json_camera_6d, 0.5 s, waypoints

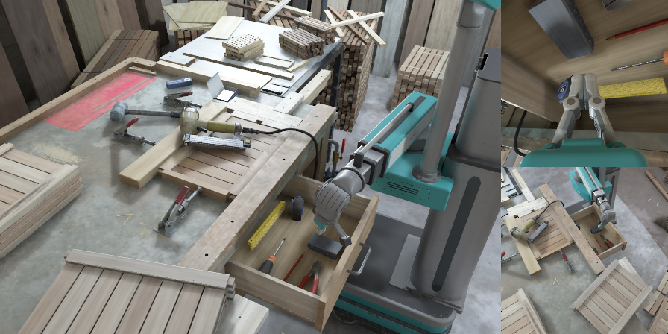R 211 189 1410, -4 54 84, -83 45 -33, 0. Camera 1122, 0 -80 -60
{"arm": {"position": [0.211, 0.189, 1.410], "rotation": [0.554, 0.712, -0.431, -0.831, 0.450, -0.326], "gripper": 0.000}}

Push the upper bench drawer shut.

{"arm": {"position": [0.219, 0.265, 1.271], "rotation": [0.070, 0.918, -0.390, -0.932, -0.080, -0.355], "gripper": 0.000}}
